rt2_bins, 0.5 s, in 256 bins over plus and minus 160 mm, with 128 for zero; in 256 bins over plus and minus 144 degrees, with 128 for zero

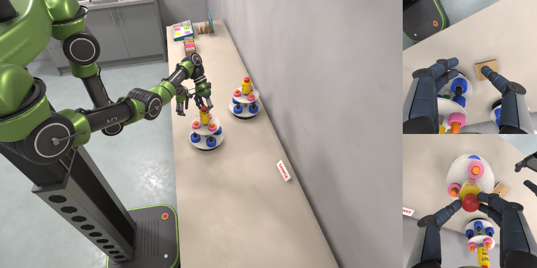R 511 273 249, -1 0 -100, -52 85 0, 27, tips 0 -23 145, 12 21 146, -12 21 146. L 405 412 131, 0 0 -100, 47 88 0, 41, tips 0 30 146, 12 -29 147, -12 -28 146. Base. Camera 438 -641 1044, 3 68 -73, 99 -13 -7

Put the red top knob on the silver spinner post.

0 128 128 128 128 128 180 192 128 127 128 128 129 128 128 129 128 128 128 128 128 128 128 173 128 128 128 128 128 128 128 128 128 128 128 128
